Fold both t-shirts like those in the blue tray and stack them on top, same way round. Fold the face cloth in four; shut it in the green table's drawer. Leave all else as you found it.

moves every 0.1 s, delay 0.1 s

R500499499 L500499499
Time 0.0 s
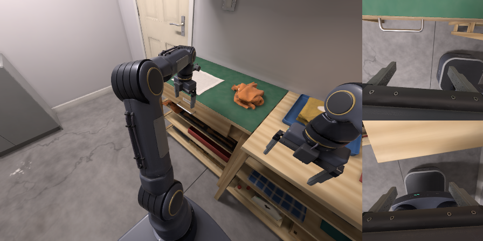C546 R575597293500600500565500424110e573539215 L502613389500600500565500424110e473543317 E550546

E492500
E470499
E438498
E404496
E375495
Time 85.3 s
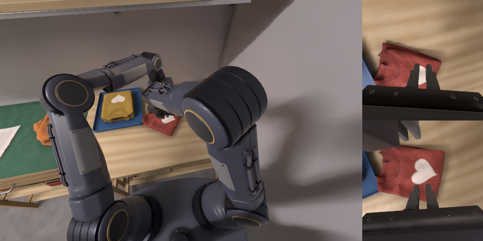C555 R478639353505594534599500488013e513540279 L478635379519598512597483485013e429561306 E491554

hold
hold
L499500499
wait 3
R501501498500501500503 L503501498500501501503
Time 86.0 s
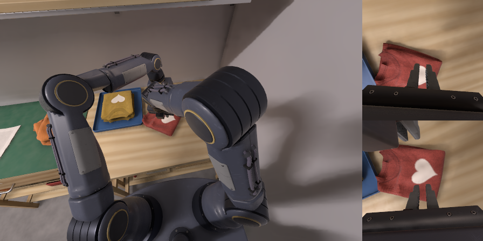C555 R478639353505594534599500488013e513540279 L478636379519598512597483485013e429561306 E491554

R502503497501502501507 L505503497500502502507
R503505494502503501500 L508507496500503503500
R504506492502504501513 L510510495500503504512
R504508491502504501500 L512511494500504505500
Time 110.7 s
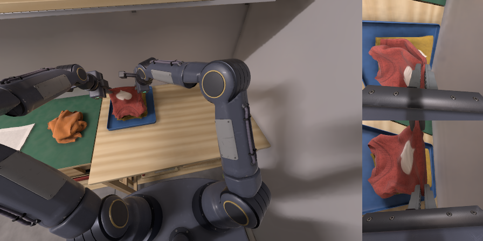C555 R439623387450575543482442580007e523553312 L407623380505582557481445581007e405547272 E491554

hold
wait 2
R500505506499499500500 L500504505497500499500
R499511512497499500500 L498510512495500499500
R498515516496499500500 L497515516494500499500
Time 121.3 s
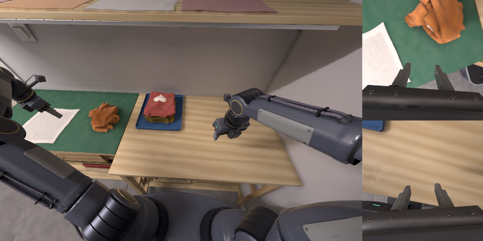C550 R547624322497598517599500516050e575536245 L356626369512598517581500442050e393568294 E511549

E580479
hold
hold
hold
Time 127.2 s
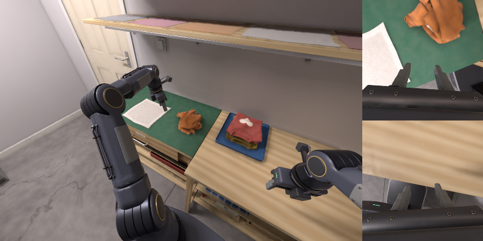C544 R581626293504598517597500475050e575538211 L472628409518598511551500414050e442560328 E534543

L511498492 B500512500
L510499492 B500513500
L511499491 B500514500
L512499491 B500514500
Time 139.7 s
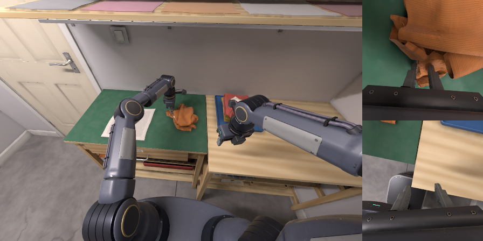C549 R544624324496598517598500519050e574536247 L484665409509600499493499400022e447596339 E509549

L500504497501500500494
L500504496
L500504497501500500494
L500504496500500500494
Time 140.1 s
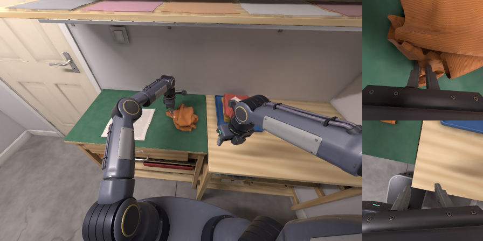C549 R544624324496598517598500519050e574536247 L484665408509600499493500400012e446594338 E509549

L500504496
hold
hold
hold
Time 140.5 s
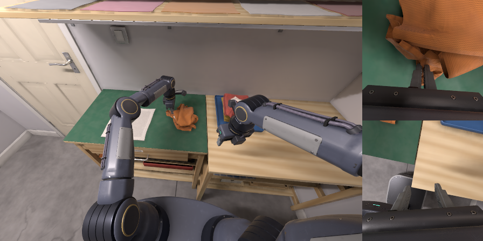C549 R544624324496598517598500519050e574536247 L484665407509600500494500400004e445593338 E509549

L499501498500500499500
L497499499500499498500
L494495500499499496500
L493490501499498495500
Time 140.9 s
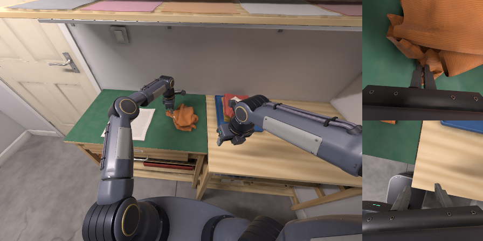C549 R544624323496598517598500519050e574536247 L483665407511599500494501400004e443593338 E509549

L492487502500498495500
L492486503500498495495
L492486503500498495500
L492486503500498494500
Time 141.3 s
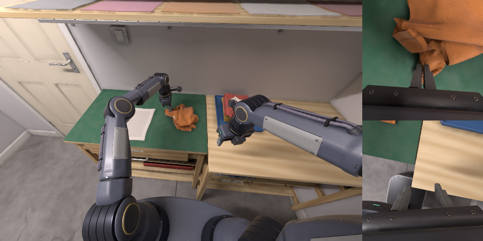C549 R544624323496598517598500519050e574536247 L481661408517599500497500400004e440592337 E509549

L492486502500498494500
L492486503500498494500
L493486503500498495500
L493487502500498495500
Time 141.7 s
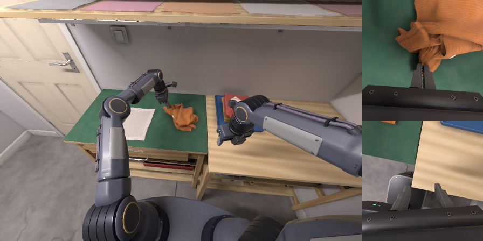C549 R544624323496598517598500519050e574536247 L477655410526597500500500400003e436591336 E509549

L494489501500498496500
L496492501500499497500
hold
hold
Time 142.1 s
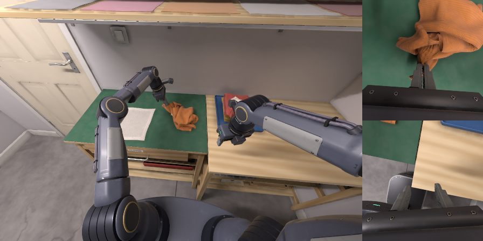C549 R544624323497598517598500519050e574536247 L475651411531595500502500400003e434591336 E509549

hold
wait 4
L499495498500499499500
L497490498
L495484497501498498500
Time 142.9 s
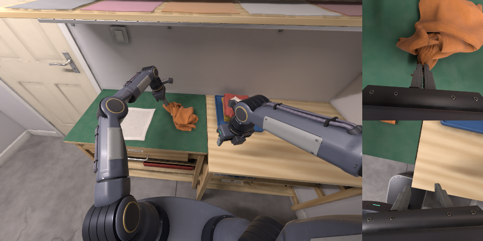C549 R544624323497598517598500519050e574536247 L475651411531595500502500400003e434591335 E509549

L494481496501497498500
L492477494500496497500
L492476493500497497500
L492475492500497497500
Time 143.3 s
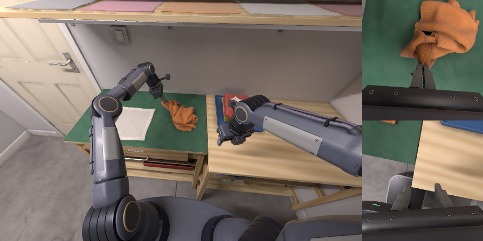C549 R544624323497598517598500519050e574536247 L472643410534594502506500400003e430587333 E509549

L493474491500496497500
L495476490500496497500
L495476490500497496500
L495476488500497495500
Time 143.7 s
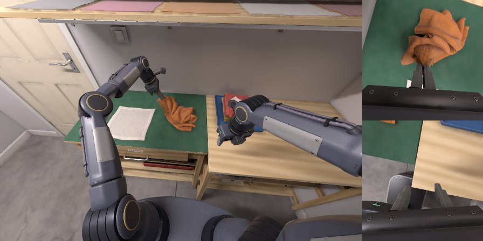C549 R544624323497598517598500519050e574536247 L470634407538593504511500401003e425580329 E509549

L496476487501497495500
L495476485501497495500
L496477484501497495500e483489484
L496479484500497495500
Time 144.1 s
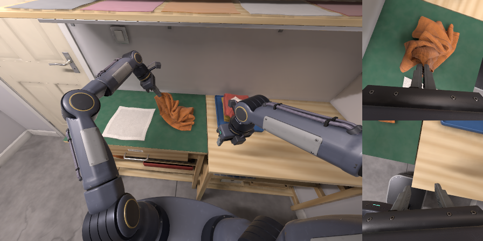C549 R544624323497598517598500519050e574536247 L468624402543590507515500401003e419574322 E509549

L497482485500498496500
L498486488500498497500
L499490491501499498500
L499494495
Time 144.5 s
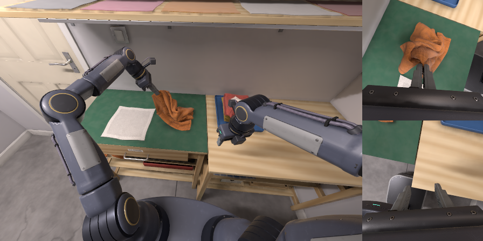C549 R544624323497598517598500519050e574536247 L466617396548587509519500402003e414570316 E509549

hold
hold
hold
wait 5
R495499503502500499500
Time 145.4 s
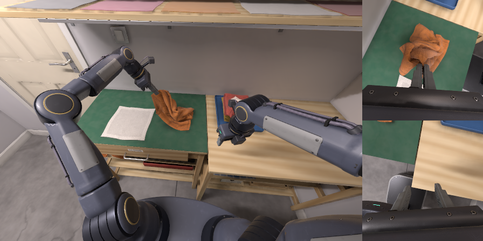C549 R544624323497598517598500519050e574536247 L466616395549587510519500402003e413569315 E509549

R489499509503499498500
R482500515505498496500
R477501520507497495500
R470501525510497494500
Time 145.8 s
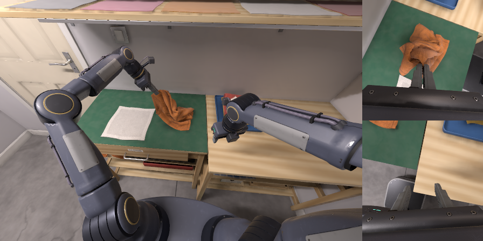C549 R538624328500598522598495521050e572536250 L466616395549587510519500402003e413569315 E509549

R465501529511497493497
R462502530512496492500
R461503530512496492500
R462504529512496492500
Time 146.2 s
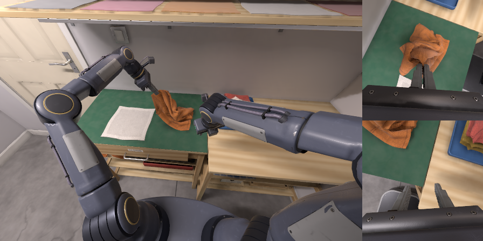C549 R524625340509593536595482524048e561535259 L466616395549587510519500402003e413569315 E509549

R463505528512496493500
R463506527513495492500
R464506525512496492500
R464506524512496492500
